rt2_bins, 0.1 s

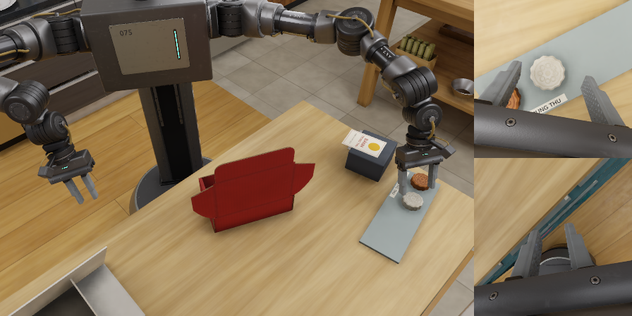R 515 -212 111, 33 21 -92, 5 -98 -21, 30. L 624 674 82, 40 3 -92, 8 -100 0, 76. Base. Camera 1230 106 938, -68 9 -73, 16 99 -3

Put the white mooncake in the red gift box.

0 128 128 128 128 128 128 186 129 130 117 128 128 128 72 128 128 128
